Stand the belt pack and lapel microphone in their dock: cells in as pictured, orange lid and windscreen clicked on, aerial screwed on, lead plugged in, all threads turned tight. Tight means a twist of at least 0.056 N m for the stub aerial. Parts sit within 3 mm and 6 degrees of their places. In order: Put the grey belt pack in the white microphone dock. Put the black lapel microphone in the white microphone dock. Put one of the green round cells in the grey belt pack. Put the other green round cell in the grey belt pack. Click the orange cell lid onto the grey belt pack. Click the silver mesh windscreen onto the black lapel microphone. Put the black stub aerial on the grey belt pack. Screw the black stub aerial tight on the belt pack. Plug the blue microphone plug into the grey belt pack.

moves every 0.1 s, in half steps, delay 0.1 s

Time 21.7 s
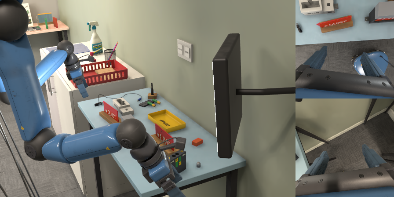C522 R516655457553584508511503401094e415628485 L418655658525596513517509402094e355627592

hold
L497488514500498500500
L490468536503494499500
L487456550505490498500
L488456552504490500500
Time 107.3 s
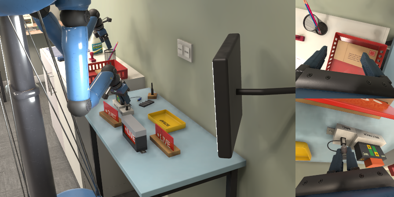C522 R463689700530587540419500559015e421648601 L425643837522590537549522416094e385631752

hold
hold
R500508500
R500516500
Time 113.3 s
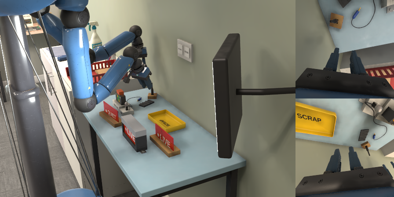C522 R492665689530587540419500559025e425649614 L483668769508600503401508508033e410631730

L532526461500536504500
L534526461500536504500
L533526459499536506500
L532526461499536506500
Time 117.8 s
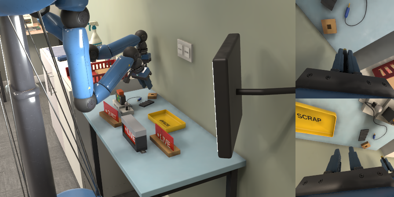C522 R492665689530587540419500559025e425649614 L483675771500600500406500534013e415627732

L461468556502486501500
L461470556502486501500
L455466564500484500500
L448462577500484500500
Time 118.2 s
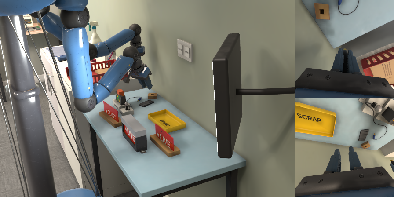C522 R492665689530587540419500559025e425649614 L475668784500600500403500523013e412627738

L443462581500484500500
L441464582500484500500
L442466583499484502500
L442468583501484503500
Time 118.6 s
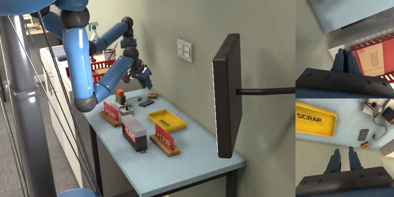C522 R492665689530587540419500559025e425649614 L462660801501600500401501510013e408624747

L442468583502484501500
L442468583500484500500
L441468584500486500500
L441470584502486501500
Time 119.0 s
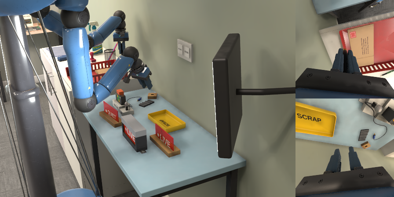C522 R492665689530587540419500559025e425649614 L450653819500600499400500498013e404617758

L442470583502486501500
L444470579500488500500
L453474568501490498500
L465482549503492499500
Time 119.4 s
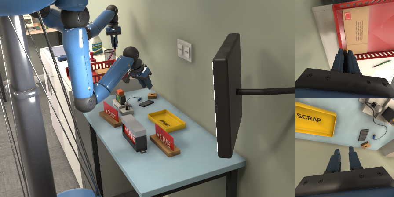C522 R492665689530587540419500559025e424649614 L436646839500600499401500487013e399605772

L481490526
hold
L501498498500500500500
hold
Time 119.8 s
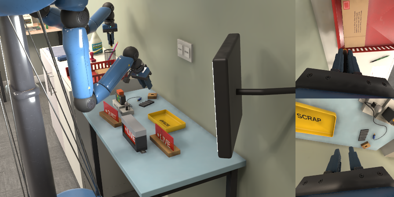C522 R492664689530587540419500559025e424649614 L432644845500600500401500484013e398603774

hold
hold
B499499500
L500500500 B494495500
B488489500
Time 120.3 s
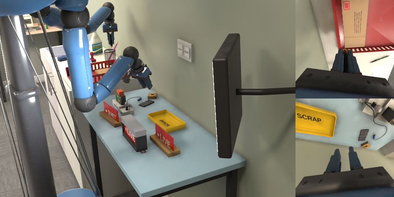C522 R492665689530587540419500559025e424649613 L432644844500600500401500484013e398603773

B482483500
B476477500
B470472501
B466468501
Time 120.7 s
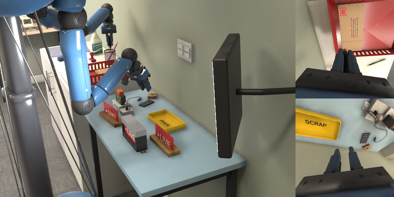C522 R490665680530587540419500559025e423649604 L430645835500600500401500484013e396603764

B463466501
B461463500
B459461500
B458460501
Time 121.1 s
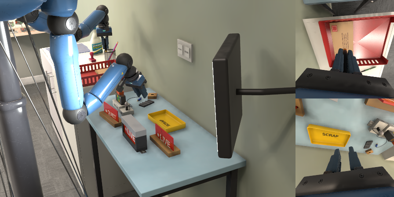C522 R485665658530587540419500559025e418649583 L425644813500600500401500484013e391603743

B457460501
B458460500
B459462500
B462465501
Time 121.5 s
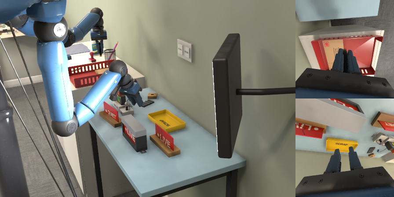C522 R479664629530587540419500559025e412649551 L419644784500600500401500484013e385603712

B466468501
B470472500
B474476500
B480481500
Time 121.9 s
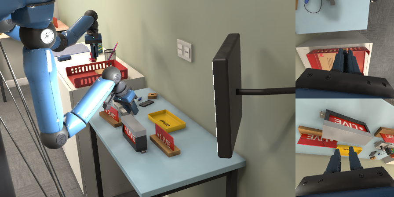C522 R476664612530587540419500559025e409649537 L415643767500600500401500484013e381603697

B486487500
B492493500
hold
hold
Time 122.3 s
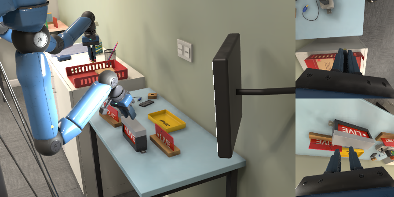C522 R474664602530586541419500559025e407649528 L413643757500600500401500484013e379603688

hold
hold
hold
hold
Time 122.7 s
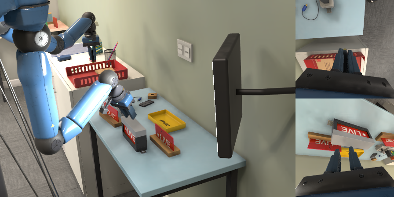C522 R474665604529587540419500559025e407649528 L413644759500600500401500484013e379603688

hold
hold
hold
hold
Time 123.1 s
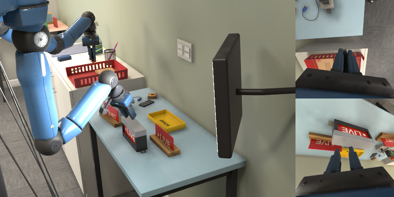C522 R474664603530587540419500559025e407649528 L413644758500600500401500484013e379603688

L509502491500486500500
L519506481500470500500
L524508476500464500500
L524510476500464500500
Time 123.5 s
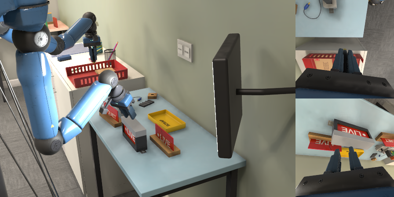C522 R474665603530587540419500559025e407649528 L415645757500600500404500473013e380604687

L526510477500464500500
L525510479500464500500
L523512478500464500500
L523512478500466500500
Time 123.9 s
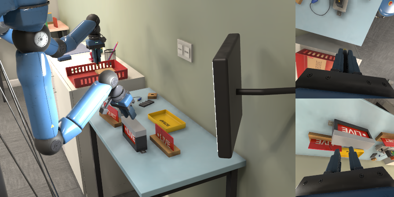C522 R474665603530587540419500559025e407649528 L421647752500600500415500448013e383606684

L525512479500466500500
L526512477500464500500
L524514476500464500500
L523516478501464498500
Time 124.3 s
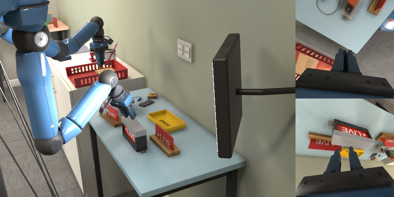C522 R474665603530587540419500559025e407649528 L427650746500600500434500424013e386609680

L523516478501464498500
L523516478500464500500
L525518479500464500500
L525520479500466500500
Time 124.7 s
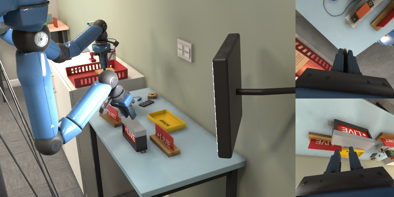C522 R474665603530587540419500559025e407649528 L431653742500600500455500411013e387611677

L523520478500466500500
L523522478500464500500
L525522479500464500500
L525522479501464498500
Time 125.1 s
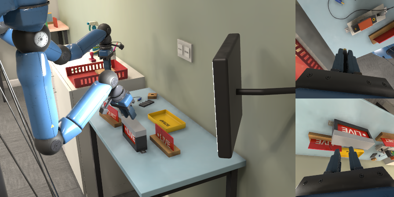C522 R474665603530587540419500559025e407649528 L437658737500600500480500402013e389613674

L524524476501464498500
L524526476498464499500
L523526478498464499500
L525524479500464500500
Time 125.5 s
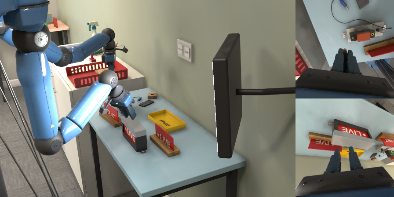C522 R474665603530587540419500559025e407649528 L442664733500600500508500400013e391614672

L523526478500466500500
L522528480500468500500
L517534484500474500500
L511534492501484498500
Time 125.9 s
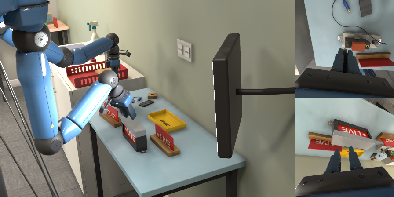C522 R474665603530587540419500559025e407649528 L447670728500600500533500406013e393614669

L505522496
L501508498500498500500
hold
hold
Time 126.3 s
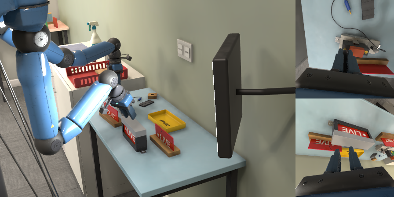C522 R474665603530587540419500559025e407649528 L449675727500600500540500408013e394614668

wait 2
L500500500
L501504498
L501506498
L500508500
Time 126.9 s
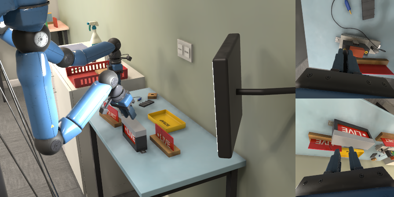C522 R474665603530587540419500559025e407649528 L449675727500600500540500408013e394614669

L500508500
L500506500
L500504500
hold
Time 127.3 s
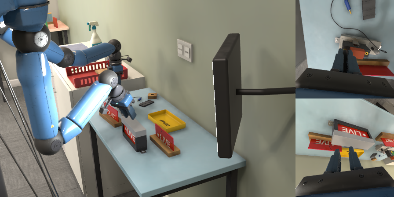C522 R474665603530587540419500559025e407649528 L449677727500600500540500408013e394614669

hold
L500500500500544500500
L500500500500590500500
L500500500500606500500
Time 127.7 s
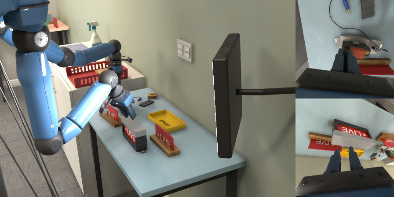C522 R474665603530587540419500559025e407649528 L449677727500600500528500404013e394614669

L500500500500606500500
L500500500501608498500
L500500500501608498500
L500500500500608500500
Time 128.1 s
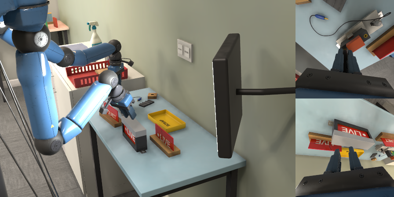C522 R474665603530587540419500559025e407649528 L449677727500600500450500413013e394614669

L500500500502608501500
L500500500500608500500
L500500500500608500500
L500500500500606500500
